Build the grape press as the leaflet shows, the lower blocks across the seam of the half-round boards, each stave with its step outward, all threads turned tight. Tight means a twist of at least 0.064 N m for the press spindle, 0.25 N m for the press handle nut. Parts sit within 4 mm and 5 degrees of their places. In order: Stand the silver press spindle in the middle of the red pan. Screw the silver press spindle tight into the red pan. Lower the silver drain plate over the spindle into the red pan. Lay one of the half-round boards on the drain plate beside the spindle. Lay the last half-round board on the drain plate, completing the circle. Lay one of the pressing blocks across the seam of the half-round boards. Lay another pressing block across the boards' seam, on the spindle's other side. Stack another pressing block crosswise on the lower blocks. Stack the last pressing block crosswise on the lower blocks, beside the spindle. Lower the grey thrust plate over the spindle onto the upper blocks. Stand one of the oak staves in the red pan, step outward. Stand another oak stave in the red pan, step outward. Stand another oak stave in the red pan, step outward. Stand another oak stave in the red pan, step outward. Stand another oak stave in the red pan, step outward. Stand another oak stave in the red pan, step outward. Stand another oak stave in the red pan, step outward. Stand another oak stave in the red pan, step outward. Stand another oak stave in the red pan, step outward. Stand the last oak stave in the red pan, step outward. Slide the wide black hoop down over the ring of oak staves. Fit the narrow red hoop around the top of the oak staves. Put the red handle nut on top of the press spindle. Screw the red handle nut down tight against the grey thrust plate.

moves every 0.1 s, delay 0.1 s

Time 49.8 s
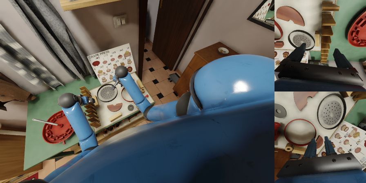C561 R471661356478594526410470531030e528650290 L414661315487594532405497470094e445653236 E473561

E594500
E585500
E557500
hold
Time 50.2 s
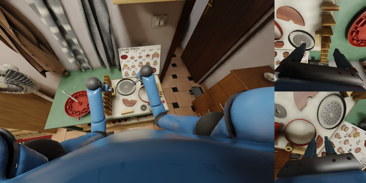C561 R517661360488594532426470561030e547650278 L449661343500594535400497506094e450653258 E494561

hold
hold
hold
hold
